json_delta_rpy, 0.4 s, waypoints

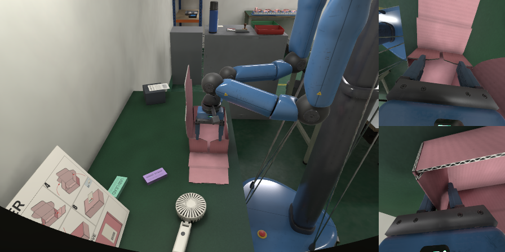R 436 -54 42, 37 8 -93, -20 98 0, 31. L 383 173 88, 2 0 -100, 98 18 2, 78. Base. Camera 257 919 648, 22 -80 -56, -97 -26 -1

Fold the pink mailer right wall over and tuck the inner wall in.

{"right": {"position": {"x": 4.0, "y": -12.9, "z": -11.6}, "rotation": {"roll": -4.6, "pitch": -4.5, "yaw": -2.4}, "grip": 0.23}, "left": {"position": {"x": 1.0, "y": 1.2, "z": -7.1}, "rotation": {"roll": 0.0, "pitch": 1.3, "yaw": 0.2}}, "base": {"forward": 0.0, "left": 0.3, "turn_left": 0.1}}
